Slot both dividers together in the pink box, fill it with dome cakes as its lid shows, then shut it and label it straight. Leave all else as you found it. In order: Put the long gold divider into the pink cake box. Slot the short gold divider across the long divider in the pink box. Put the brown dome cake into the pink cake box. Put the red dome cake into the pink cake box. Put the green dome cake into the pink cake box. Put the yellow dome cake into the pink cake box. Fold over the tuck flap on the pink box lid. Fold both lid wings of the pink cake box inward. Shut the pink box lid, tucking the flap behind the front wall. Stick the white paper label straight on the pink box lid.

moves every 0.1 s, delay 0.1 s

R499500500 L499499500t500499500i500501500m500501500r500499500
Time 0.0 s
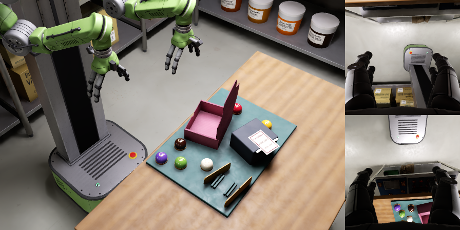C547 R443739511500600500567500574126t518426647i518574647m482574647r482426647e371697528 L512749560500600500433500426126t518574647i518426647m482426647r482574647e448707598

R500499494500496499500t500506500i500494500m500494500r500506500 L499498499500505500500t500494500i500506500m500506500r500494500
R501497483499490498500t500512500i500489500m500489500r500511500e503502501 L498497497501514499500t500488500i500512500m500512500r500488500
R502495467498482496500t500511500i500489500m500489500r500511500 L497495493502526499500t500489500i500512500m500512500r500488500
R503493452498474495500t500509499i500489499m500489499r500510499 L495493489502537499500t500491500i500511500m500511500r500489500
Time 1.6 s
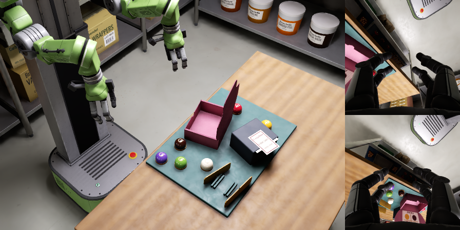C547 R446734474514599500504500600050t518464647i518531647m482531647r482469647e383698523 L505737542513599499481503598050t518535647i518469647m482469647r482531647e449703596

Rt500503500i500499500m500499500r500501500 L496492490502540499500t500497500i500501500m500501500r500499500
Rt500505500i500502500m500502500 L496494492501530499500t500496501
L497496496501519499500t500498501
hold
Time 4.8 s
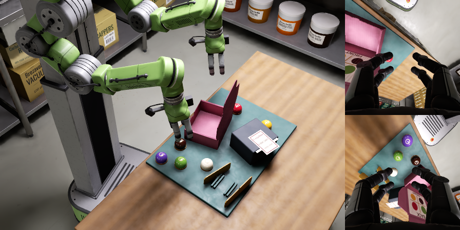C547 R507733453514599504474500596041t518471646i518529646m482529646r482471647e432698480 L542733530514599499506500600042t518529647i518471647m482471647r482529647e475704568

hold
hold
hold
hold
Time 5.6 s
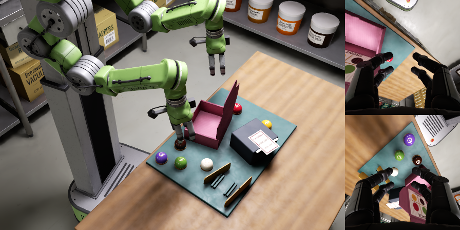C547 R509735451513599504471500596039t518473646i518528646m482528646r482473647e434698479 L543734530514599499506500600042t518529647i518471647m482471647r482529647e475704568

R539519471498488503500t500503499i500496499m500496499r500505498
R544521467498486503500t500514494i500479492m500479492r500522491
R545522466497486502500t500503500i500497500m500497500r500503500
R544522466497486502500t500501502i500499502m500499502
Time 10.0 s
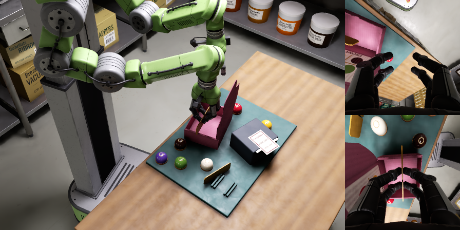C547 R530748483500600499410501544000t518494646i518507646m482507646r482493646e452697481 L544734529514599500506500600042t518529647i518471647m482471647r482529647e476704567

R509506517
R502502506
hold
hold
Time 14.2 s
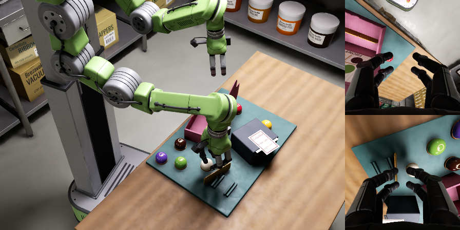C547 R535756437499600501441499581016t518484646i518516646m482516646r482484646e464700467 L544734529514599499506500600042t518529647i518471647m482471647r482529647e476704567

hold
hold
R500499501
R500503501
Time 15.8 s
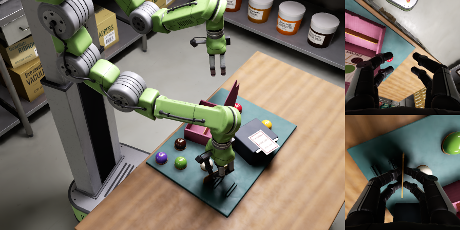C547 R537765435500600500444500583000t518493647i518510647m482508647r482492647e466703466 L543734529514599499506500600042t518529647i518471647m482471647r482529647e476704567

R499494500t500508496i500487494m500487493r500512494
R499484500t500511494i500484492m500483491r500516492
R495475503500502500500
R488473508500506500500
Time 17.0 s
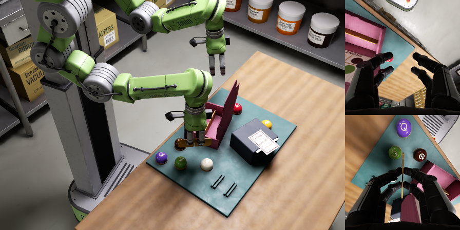C547 R518749458501600499494501600000t518495646i518508646m482506646r482493646e445703477 L543734530514599499506500600042t518529647i518471647m482471647r482529647e476705567

R521495556501524500500
R525499555501523500500
R524503547501520500500
R520506534501515499500
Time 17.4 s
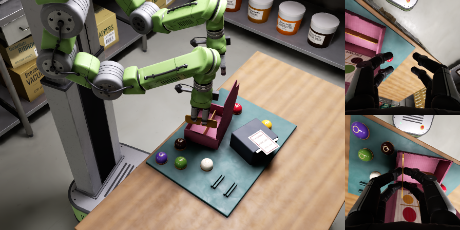C547 R526747480500600499528501596000t518495646i518508646m482506646r482493646e452705481 L544734529514599500506500600042t518529647i518471647m482471647r482529647e476705567

R514506520501509499500
R506503508
hold
hold
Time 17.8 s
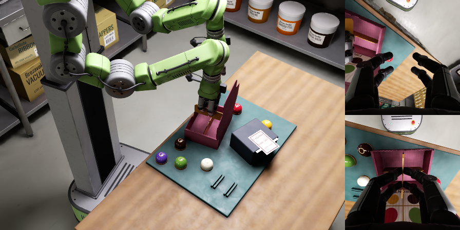C547 R533749490500600499542501591000t518495646i518508646m482506646r482493646e458706484 L544734530514599499506500600042t518529647i518471647m482471647r482529647e476705567

hold
hold
R501504499499498498500t500518490i500475485m500474485r500526485
R503510499498496496500t500527482i500462473m500462472r500538472
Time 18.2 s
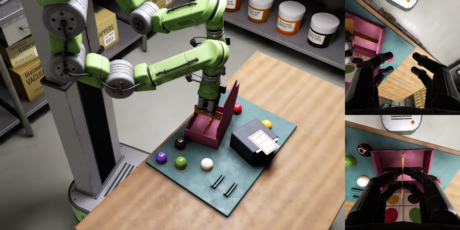C547 R532749490500600500542500591000t518495646i518508646m482506646r482493646e458706484 L543734530514599499506500600042t518529647i518471647m482471647r482529647e476705567

R502515499t500529480i500460469m500459468r500540468
R500517500
R499517500
R499515500r500539469
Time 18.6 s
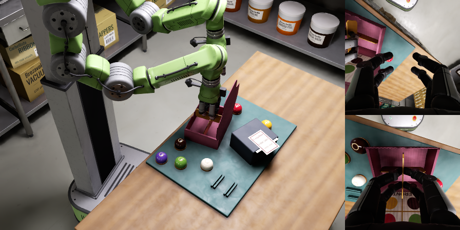C547 R534755489503600498538501592000t518496645i518507645m482506646r482494645e457709484 L543734530514599499506500600042t518529647i518471647m482471647r482529647e476705567

R499512500
R499511500
R499510500
R499510500
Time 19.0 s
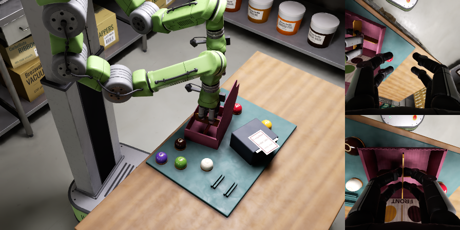C547 R534760489503600498538501592000t518496645i518507645m482506646r482494645e456711484 L543734530514599499506500600042t518529647i518471647m482471647r482529647e476705567

R499509500
R499510500
R499508500
R499507500t500522486i500468479m500467478r500532479
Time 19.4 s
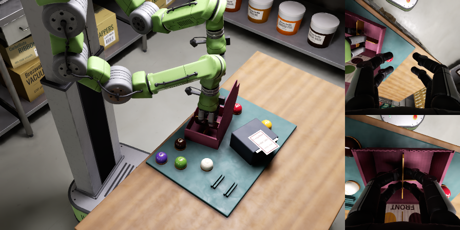C547 R534764489503600498538501592000t519496645i518507645m482505646r482494645e456713484 L543734530514599499506500600042t518529647i518471647m482471647r482529647e476705567

Rt500508496i500488494m500488494r500512494
Rt500499500i500500501m500500501r500499500
R498500500t500499500i500501500m500501500
R498499500t500498500i500501500m500501500r500499500
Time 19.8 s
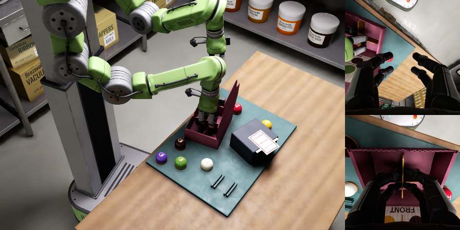C547 R534765489503600498538501592000t519495645i518508645m482506646r482493646e456713484 L543734530514599499506500600042t518529647i518471647m482471647r482529647e476705567

Ri500502499m500502499r500499499
Rt500495500i500504500m500505500r500496500
Rt500494500i500506500m500506499r500495500
Rt500495501i500504501m500505500r500496501
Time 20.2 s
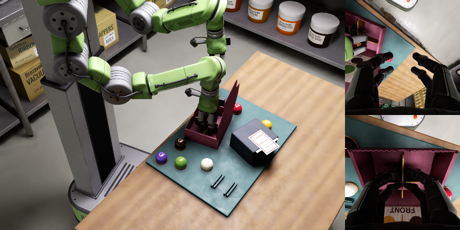C547 R534765489503600498538501592003t519492646i518511645m482509646r482490646e455713484 L544734530514599499506500600042t518529647i518471647m482471647r482529647e476705567

Ri500501501
Rm500501501
R499493500
R499482500
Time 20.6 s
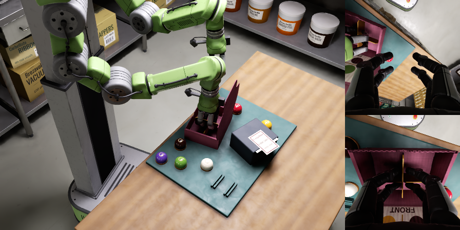C547 R534765489503600498538501592012t519486646i518514647m482514646r482486646e455713484 L543734530514599499506500600042t518529647i518471647m482471647r482529647e476705567

R495475497500495500500t500494500i500506500m500505500r500494500
R488474493500488500500t500488500i500511500m500511500r500488500
R478479488500478501500t500486500i500514500m500514500r500486500
R469485482500468501500t500490500
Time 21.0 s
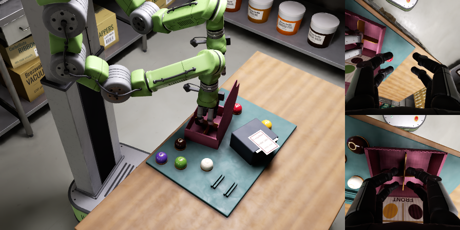C547 R532757488504600498531500595021t519481647i518518647m482518647r482482646e454711483 L544734530514599499506500600042t518529647i518471647m482471647r482529647e476705567

R463492478499461502500r500494500
R460497476499457502500
R462503475499457502500
R466509475500458502500
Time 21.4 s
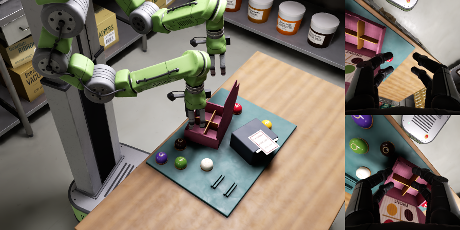C547 R518752480503600500480501598041t519471647i518528647m482528647r482471647e441708481 L543734530514599499506500600042t518529647i518471647m482471647r482529647e476705567

R475513477499463502500
R487514481499472501500
R495511487499482501500
R498506494
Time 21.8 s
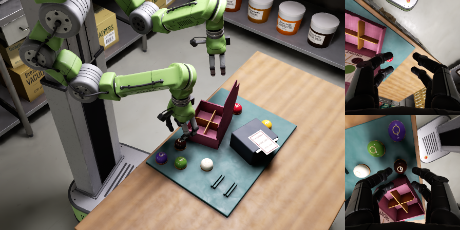C547 R507757471501600500434500575042t519471647i518529647m482529647r482471647e432708481 L543734530514599499506500600042t518529647i518471647m482471647r482529647e476705567

hold
hold
hold
hold
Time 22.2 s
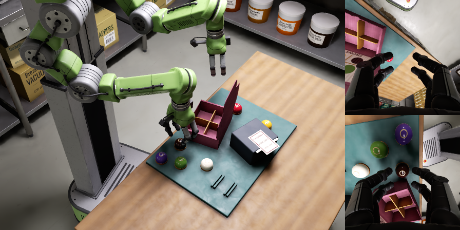C547 R507758469500600500429500571042t519471647i518529647m482529647r482471647e432708481 L544734529514599499506500600042t518529647i518471647m482471647r482529647e476705567

R499506500500499500500
R500512499
R500515499500500500500
R499514500t500503500i500497500m500497500r500503500
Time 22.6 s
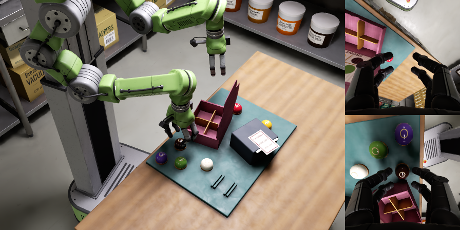C547 R507761469500600500429500570042t519471647i518529647m482529647r482471647e432709481 L543734530514599499506500600042t518529647i518471647m482471647r482529647e476705567

R498514500t500505500i500495500m500495500r500505500
R499512501t500505500i500495500m500495500
R499509500t500505500i500495500m500495500r500505500
R499505500t500505500i500495500m500495500r500505500
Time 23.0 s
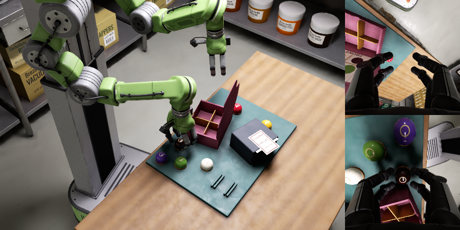C547 R507767469500600500429500570033t519475647i518525647m482525647r482475647e431711481 L543734529514599499506500600042t518529647i518471647m482471647r482529647e476705567

Rt500505500i500495500m500495500r500505500
Rt500505500i500495500m500495500r500505500
Rt500501500i500494500m500499500r500505500
Rt500503499i500495498m500495498r500504499
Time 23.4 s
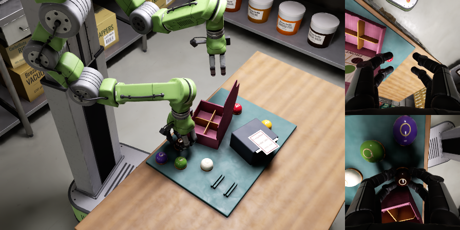C547 R507768468500600500429500570024t519480647i518520647m482521647r482479647e431711481 L543734529514599499506500600042t518529647i518471647m482471647r482529647e476705567

hold
Ri500497498
R498493500 L501501499500505500500
R497483500500501500500m500497499e499499500 L504505498499513500500e501501500
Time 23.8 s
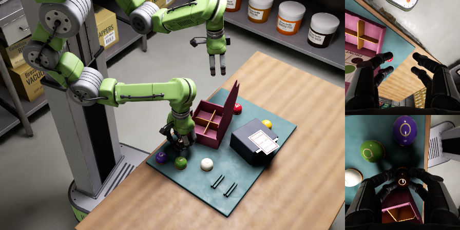C547 R507768468500600500429500570022t519481647i518519646m482519646r482480647e431711481 L543734530514599499506500600042t518529647i518471647m482471647r482529647e476705567

R496473501500505500500e500501500 L508509496499523499500e502503500
R496468502500511500500 L511514495498533499500e505509498
R500468507500518500500 L513516493498539499500
R508471514500524500500 L515516492498542499500
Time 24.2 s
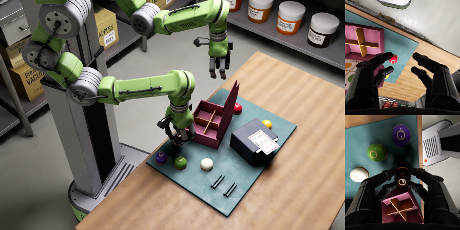C547 R506759469501600500434500575022t519481647i518519646m482519646r482480647e431711481 L547738528513599494536501593042t518529647i518471647m482471647r482529647e477706567

R518479523500530501500 L516517492497543498500
R526488530501534501500 L516518492497543498500
R531495536501536500500 L516517492498543498500
R533501539501537500500e532493507 L516517492498543499500
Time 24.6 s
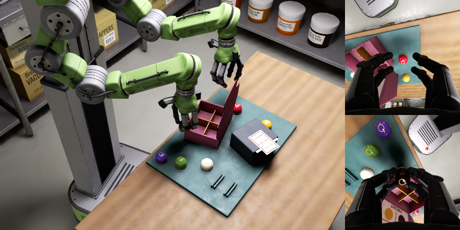C547 R513750477500600500470500595021t519481647i518519646m482519646r482480647e439709481 L553745524508598484582503556042t518529647i518471647m482471647r482529647e484712565

R532504539500537500500e530490509 L515517492498543499500
R528506537500535499500r500504499e529498510 L514516492497542498500e514503495
R521508532501529499500 L513517490497542498500
R513507525501522499500 L513515488498542498500
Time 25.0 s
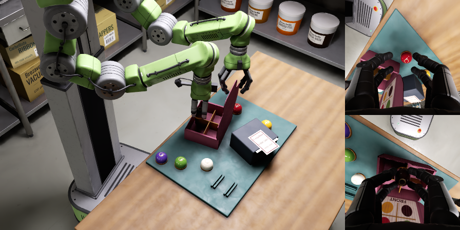C547 R526752492499600499521501598021t519482646i518519646m482519646r482481647e452708484 L560753520497598479600502499042t518529647i518471647m482471647r482529647e493713562

R506506516501514499500r500503499 L511514486499538499500
L506511486499529499500
L502506489499518499500
R498499499 L499502495
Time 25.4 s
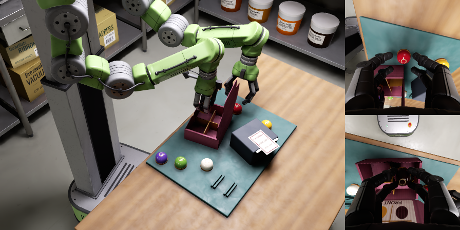C547 R530754500500600500542500591021t519482646i518519646m482519646r482481646e456710486 L564759515487597481586501449042t518529647i518471647m482471647r482529647e502712557

L498499499500502499500
hold
L499499500
R500502500 L499503499
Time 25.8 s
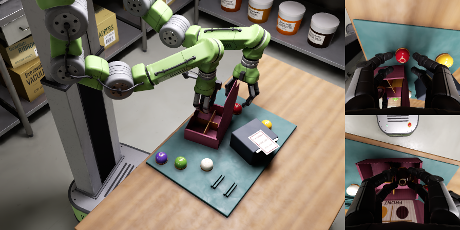C547 R530754500500600500542500591021t519482646i518519646m482519646r482482646e456710486 L564759514487597482582500443042t518529647i518471647m482471647r482529647e503712556

R500507499 L499510499
R499510499m500498500 L498514499
R498511500t500502499 L497514498
R499510500i500498500 L497512498500500499500t500494500i500505500m500505500r500495500
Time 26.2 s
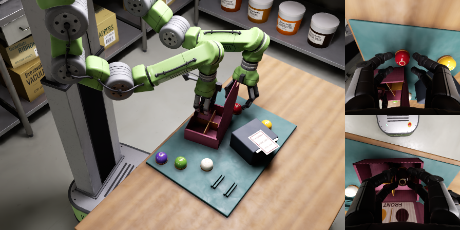C547 R530757500500600500542500591021t519482646i518519646m482519646r482482646e456711486 L564763513487597482582501443042t518529647i518471647m482471647r482529647e503713556

R498510500 L496513498
R499507500t500501500i500499500m500499500r500501500 L497511498t500494500i500505500m500505500r500495500
R499505500t500499500i500500499m500500499r500499500 L498507498t500494500i500505500m500505500r500495500
Ri500501500m500501500 Lt500494500i500505500m500505500r500495500
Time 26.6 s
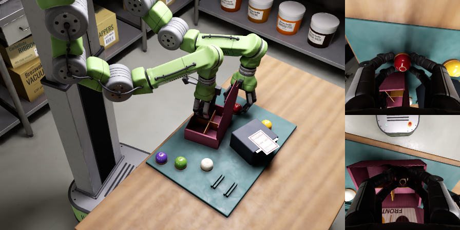C547 R530761500500600500541500591020t519482646i518519646m482519647r482482646e455712486 L563768512487597482582500443032t518523647i518475647m482475647r482524647e502715556

Rt500498500i500502500m500502500r500498500 Lt500494500i500505500m500505500r500495500
Rt500497500i500503500m500503500r500497500 Lt500500499i500505500m500501500r500498500
Rt500496500i500504500m500504500r500496500 Lt500497499i500503499m500504499r500497499
Rt500496500r500496500 Lt500496498i500504498m500506498r500495498
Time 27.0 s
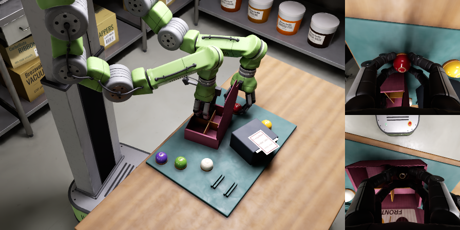C547 R530761500500600500541500591023t519481646i518520646m482520646r482480646e455713486 L564769512487597482582500443024t518519647i518479647m482478647r482521647e502715556

Lt500496499
R498494498 L499495502500499500500i500503499
R498483496i500501500m500501500 L500484506500497500500
R495477487t500495500i500505500m500505500r500495500 L497476510500491500500
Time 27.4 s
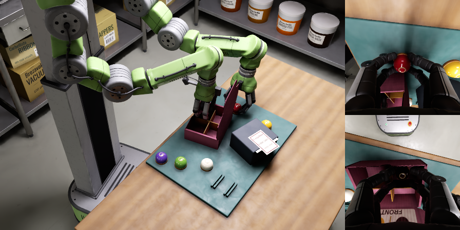C547 R530761499500600500541500591031t519476646i518523646m482524646r482476646e455712486 L563769512487598482582500443021t519518646i518481646m482479647r482521646e501715556

R489478474i500505500m500505500 L490473513500481501500
R482484460 L481477513501470501500
R476490449 L473480510503462502500
R472497442 L468483503503458502500
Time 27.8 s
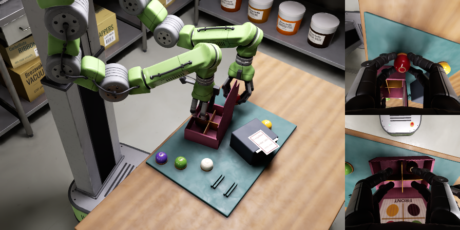C547 R527753490501600500541499591040t519472646i518528646m482528646r482472646e452710483 L560759517492597479594500466020t519517646i518481646m482479647r482520646e496714560

R471503439 L466484495503457502500
R472508440 L467486484503458502500
R473512442 L470488472503459502500
R476514449 L475493460503461502500i500503499
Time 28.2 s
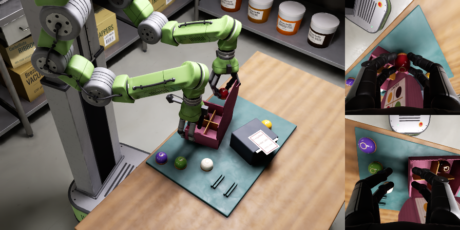C547 R515753466501600501541499591041t519471646i518528646m482529646r482471646e442710479 L547752516502598482597503525020t519517646i518481646m482480646r482520646e482713564

R481513460 L479499450503462502500
R488509475 L484503445503464501500m500503499
R494504489 L487505443503466501500e515492466
Re499497500 L490504450502471501500e515493465
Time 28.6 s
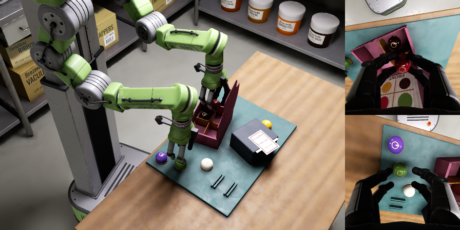C547 R507758449500600501541499591041t519471646i518528646m482529646r482471646e438712478 L539751497509599490570501572019t519517646i518481646m482480646r482520646e483709558

R499499501 L493503462501478501500
L497501477500486501500
L499501491
hold
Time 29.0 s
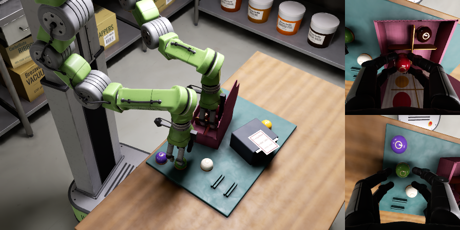C547 R507758448500600501541499591041t519471646i518528646m482529646r482471646e437711478 L536753480510599496543499590019t519517646i518482646m482480646r482520646e487706546

L499499502
hold
hold
hold
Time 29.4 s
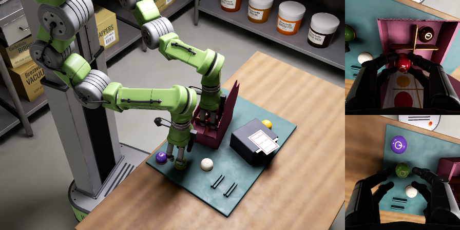C547 R507758448500600500541500591041t519471646i518528646m482529646r482471646e437711478 L536753480510599495542500591019t519517646i518482646m482480646r482520646e487706545

L500500501
L501500501
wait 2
L499499501
R499501501 L499500501
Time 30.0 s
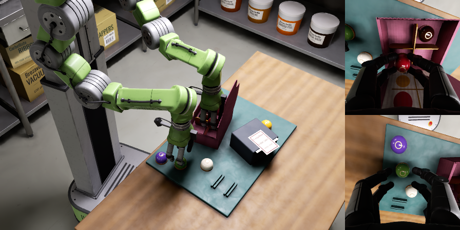C547 R507758448500600500541500591041t519471646i518528646m482529646r482471646e437711478 L536753480510599495542500591019t519517646i518482646m482480646r482519646e488706545

R500506500 L501504499
R500512500 L503509498
R500515501 L503511499
R500515501t500502500i500498500m500498500r500503500 L502511500
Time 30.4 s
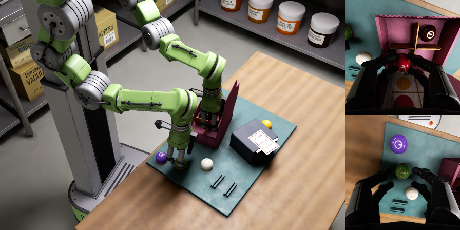C547 R507762448500600500541500591041t519471646i518528646m482529646r482471646e437712478 L537756479509599496542500591019t519517646i518482646m482480646r482519646e488707545

R500514501t500504500i500496500m500495500r500505500 L501511500
R499513501i500496500 L500510500i500501500m500502500r500498500
R498509501t500504500i500496500m500495500r500505500 L500506501t500499500m500501500r500499500
R499505501t500504500i500496500m500495500r500505500 L499503501t500501500i500499500m500499500r500501500
